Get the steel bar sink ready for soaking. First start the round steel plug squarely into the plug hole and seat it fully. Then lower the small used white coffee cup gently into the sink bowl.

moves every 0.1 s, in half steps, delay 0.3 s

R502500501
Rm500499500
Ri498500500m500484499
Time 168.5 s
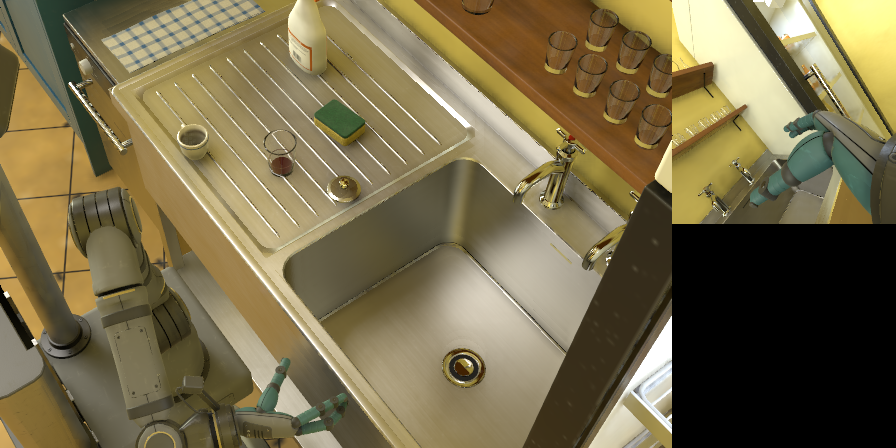C553 R490771390561507579579492440080t513490603i518589604m503590605e418743437

Ri496500500m500463488
Ri496500500m501453468
Ri497500500m502465463
hold
Rm501496488
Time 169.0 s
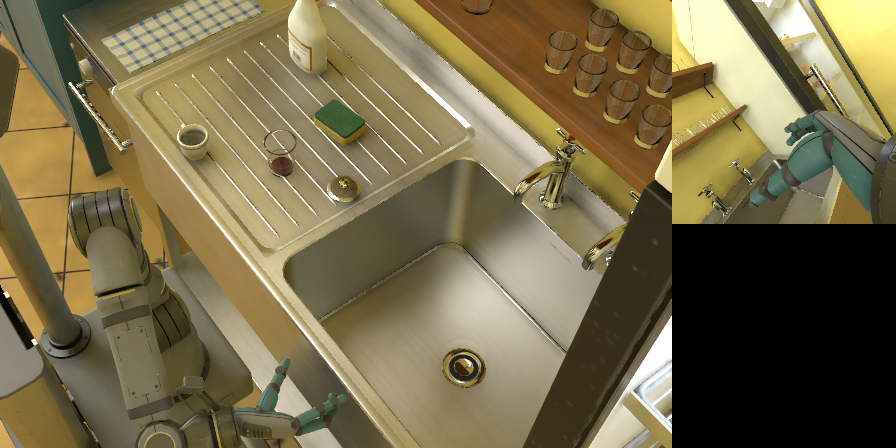C553 R490771390561507579579492440073t513490603i515589604m503562599e418743437

Rm500498494
Rm500500496
R506500502m500500497
R517506505501500504500
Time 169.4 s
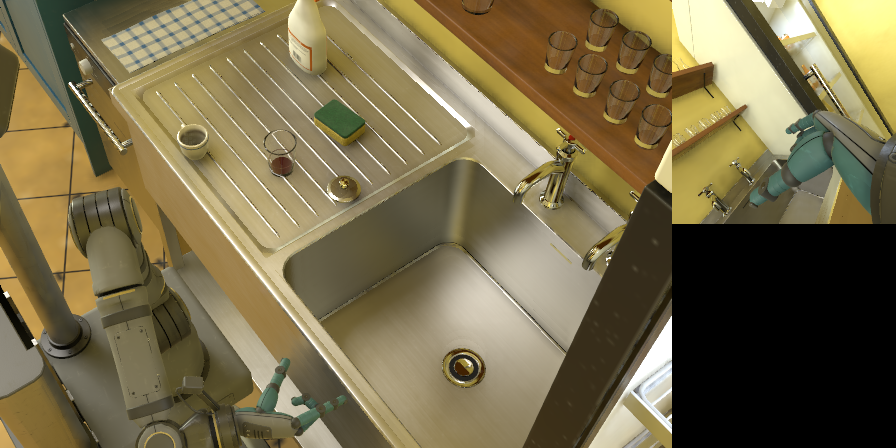C553 R490771390561507579579492440060t513490603i513589604m505537566e418743437

R536516512504498509500
R563528521506498516500
R590542535508498523500
R614556554508498531500
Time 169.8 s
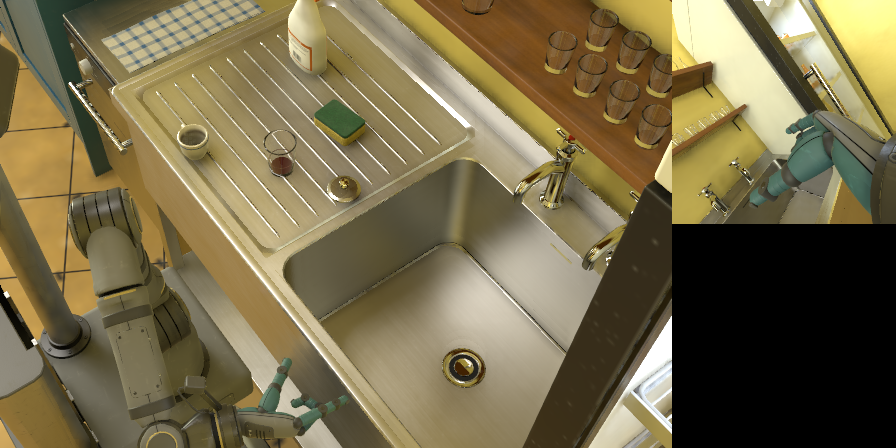C553 R491772390561507579579493440061t513489603i513589604m505537563e418743437

R631570575508496538500
R642584603507496543500
R647596631503498549500
R640606663498500551500
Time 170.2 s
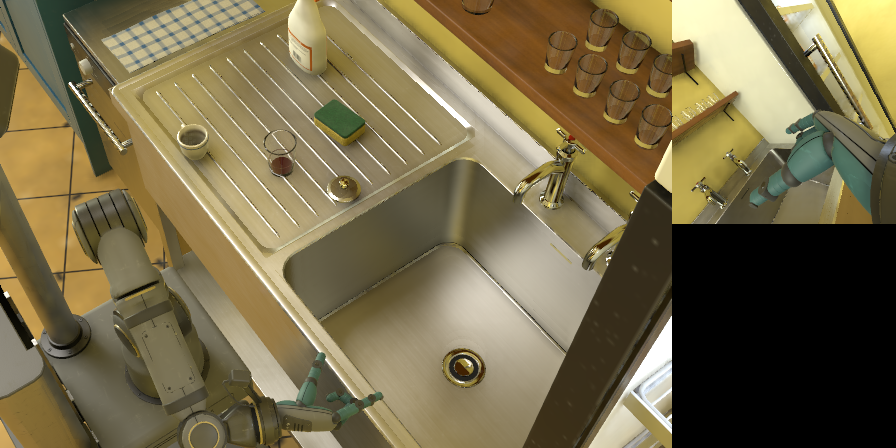C553 R505779396558511581581506441061t513489603i513589604m505537562e420743436

R624612691493502550500
R599614716485502548500
R567612734478502544500
R532606745472504536500
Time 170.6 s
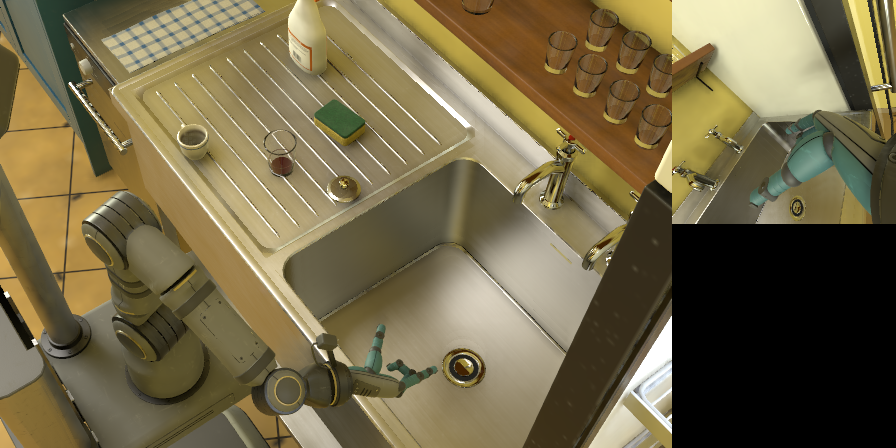C553 R527794417552524582577528443060t513489603i513589604m505537562e424743434

R495594747466504526500
R459582742464504517500
R426566726462502508500
R402548707465502499500
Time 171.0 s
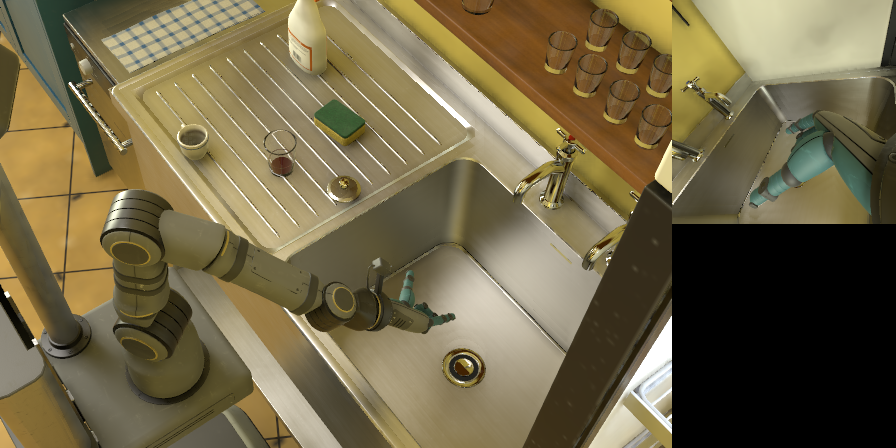C553 R538812453545545577569538438060t513489603i513589604m505537562e429743435

R383530684468500489500e510504540
R372514658472498482500
R366502633475496479500
R365494614480496476500
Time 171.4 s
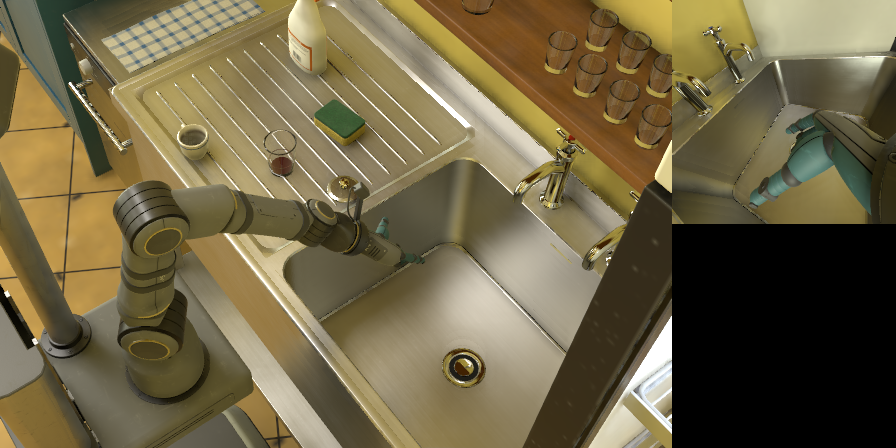C553 R526824489544561566566528431060t513489603i513589604m505537562e433744439

R379488587486496475500
R395486565489496478500
R415486545493496481500
R440488531495496486500
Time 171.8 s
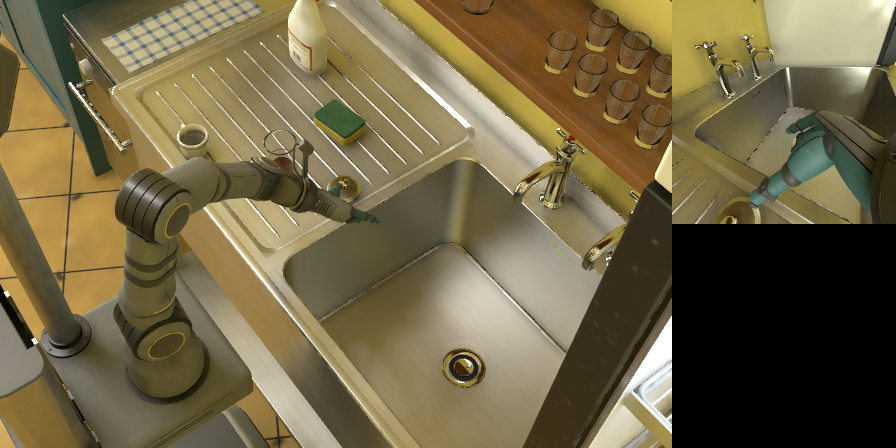C553 R506824509550564559569511429060t513489603i513589604m505537562e434745445

R464492517
hold
R495498503
hold
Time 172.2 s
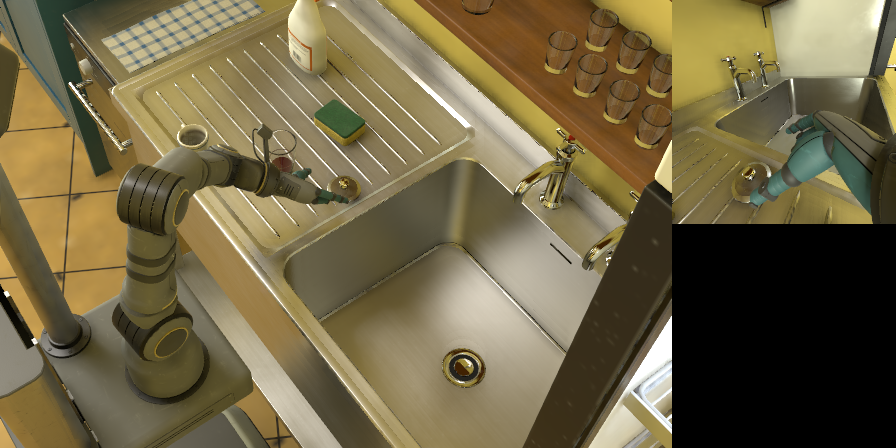C553 R493822517555561557572501430060t513489603i513589604m505537562e433745449

hold
hold
hold
hold
hold
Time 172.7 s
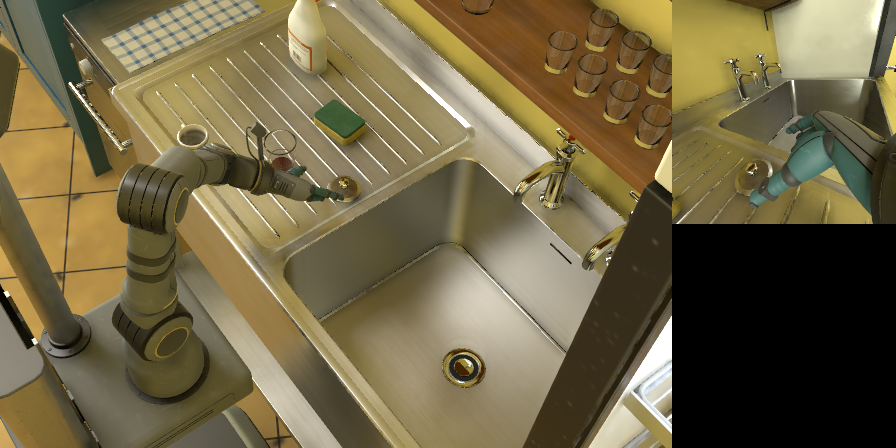C553 R491822518556560557572500430060t513489603i513589604m505537562e433745449

R503498497
hold
hold
R502500499
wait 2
R514510510t500505501i500496501
R525522521t500510501i500490501
R539538533t500512501i500488501
R545548539t500513500i500487500
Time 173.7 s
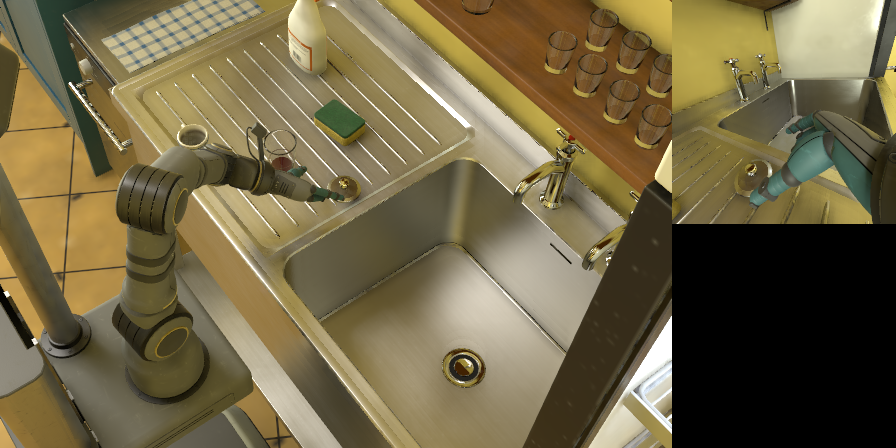C553 R491822517556560557572500430060t513489603i513589604m505537562e432745449

R545554541t500512500i500487500
R543554539t500512500i500487500
R535546532t500505500i500496500
R525536521t501515498i501487498m500500498
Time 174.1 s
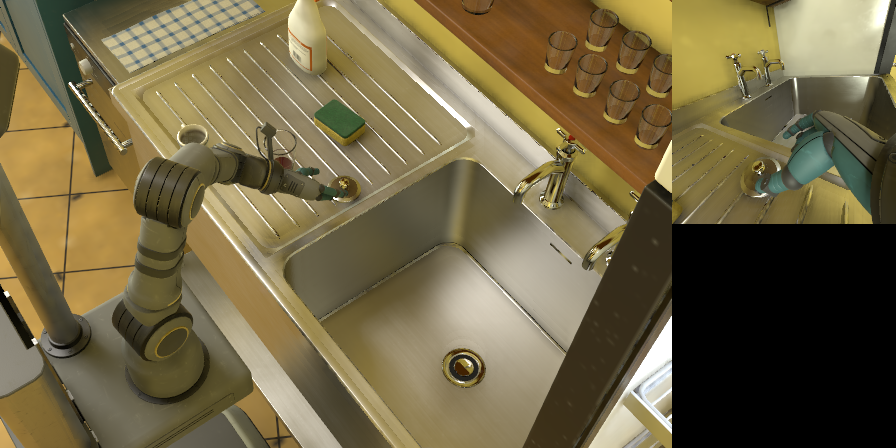C553 R496826522556560557572500430041t513502605i513576605m505537562e439748455

R515522512t500502500i500497500m500500499
Rt500502500m500500501
Rt500507499i500492499m500499500
Rt499500500i499501500m500500501
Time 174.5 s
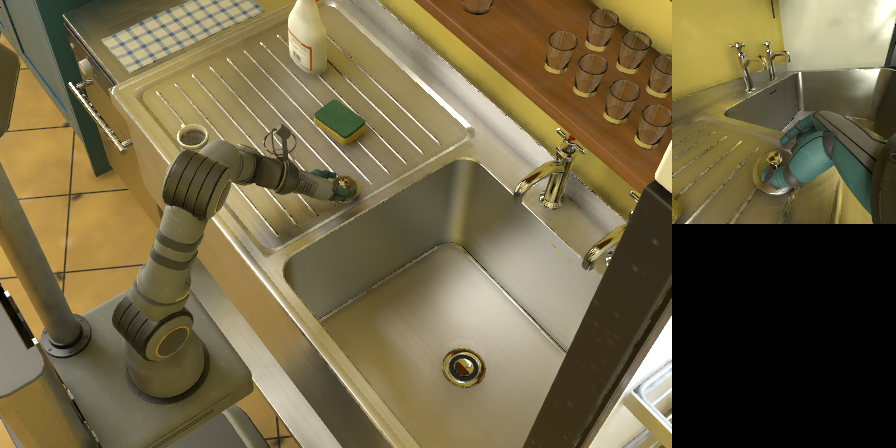C553 R502834527556560557572500430023t513514604i513564605m505537562e447753462

hold
Rt500496501
Rt500502500i500498500
R498496499t500508500i500491500
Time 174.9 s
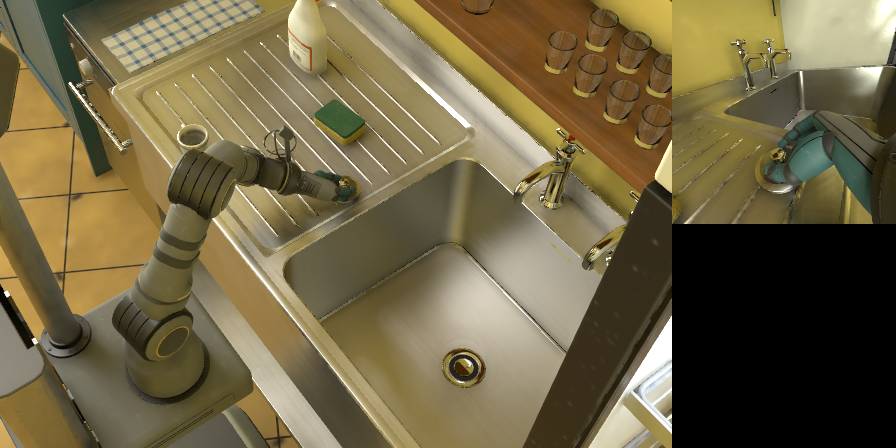C553 R503836528556560557572500430014t513520604i513557605m505536562e448755464

R496492499t500513500i500489500
Rt500505500i500495500
Rt501505499i501496499m500500499
Rt501507497i501492497m500500497
